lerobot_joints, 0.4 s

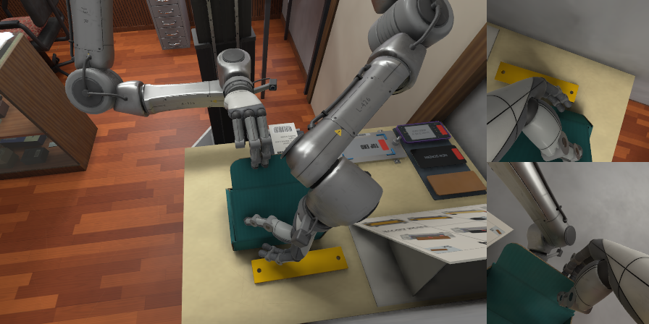R joints 29 26 -75 110 -56 -88 90, 560 -39 1028, 79 -6 -61, 61 -4 79, 19, tips 15 31 134, 26 67 135, 7 66 135, -11 44 71. L joints 60 19 -66 67 77 -66 99, 670 -64 901, -43 -70 -57, -52 -32 79, 69, tips 12 -8 134, 26 -94 135, 7 -94 135, -11 -44 71. Torso joints 850. Base. Camera 810 -116 1423, -54 10 -84, 22 98 -2
{"right_j1.pos": 28.8, "right_j2.pos": 26.1, "right_j3.pos": -75.5, "right_j4.pos": 109.9, "right_j5.pos": -56.3, "right_j6.pos": -87.9, "right_j7.pos": 90.4, "right_grip.pos": 19, "right_thumb_x.pos": 15.3, "right_thumb_y.pos": 30.8, "right_thumb_z.pos": 134.0, "right_index_x.pos": 25.8, "right_index_y.pos": 66.7, "right_index_z.pos": 135.3, "right_middle_x.pos": 7.1, "right_middle_y.pos": 65.9, "right_middle_z.pos": 135.5, "right_ring_x.pos": -10.8, "right_ring_y.pos": 43.6, "right_ring_z.pos": 71.2, "left_j1.pos": 60.3, "left_j2.pos": 19.2, "left_j3.pos": -65.8, "left_j4.pos": 67.1, "left_j5.pos": 77.4, "left_j6.pos": -65.7, "left_j7.pos": 99.5, "left_grip.pos": 67, "left_thumb_x.pos": 11.6, "left_thumb_y.pos": -8.2, "left_thumb_z.pos": 133.9, "left_index_x.pos": 25.6, "left_index_y.pos": -93.5, "left_index_z.pos": 135.5, "left_middle_x.pos": 6.9, "left_middle_y.pos": -94.0, "left_middle_z.pos": 135.2, "left_ring_x.pos": -11.2, "left_ring_y.pos": -43.8, "left_ring_z.pos": 70.7, "t1.pos": 849.9, "forward.pos": 0.0, "left.pos": 0.0, "turn_left.pos": 0.0}

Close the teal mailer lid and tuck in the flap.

{"right_j1.pos": 28.8, "right_j2.pos": 26.1, "right_j3.pos": -75.5, "right_j4.pos": 109.9, "right_j5.pos": -56.2, "right_j6.pos": -87.9, "right_j7.pos": 90.3, "right_grip.pos": 6, "right_thumb_x.pos": 16.5, "right_thumb_y.pos": 36.0, "right_thumb_z.pos": 134.0, "right_index_x.pos": 25.8, "right_index_y.pos": 58.7, "right_index_z.pos": 135.5, "right_middle_x.pos": 7.1, "right_middle_y.pos": 59.0, "right_middle_z.pos": 135.5, "right_ring_x.pos": -10.7, "right_ring_y.pos": 43.6, "right_ring_z.pos": 71.3, "left_j1.pos": 60.6, "left_j2.pos": 18.8, "left_j3.pos": -65.7, "left_j4.pos": 66.4, "left_j5.pos": 77.8, "left_j6.pos": -66.2, "left_j7.pos": 99.3, "left_grip.pos": 67, "left_thumb_x.pos": 11.7, "left_thumb_y.pos": -7.9, "left_thumb_z.pos": 134.2, "left_index_x.pos": 25.6, "left_index_y.pos": -93.7, "left_index_z.pos": 135.5, "left_middle_x.pos": 6.9, "left_middle_y.pos": -94.2, "left_middle_z.pos": 135.3, "left_ring_x.pos": -11.2, "left_ring_y.pos": -44.0, "left_ring_z.pos": 70.5, "t1.pos": 849.9, "forward.pos": 0.0, "left.pos": 0.1, "turn_left.pos": 0.0}
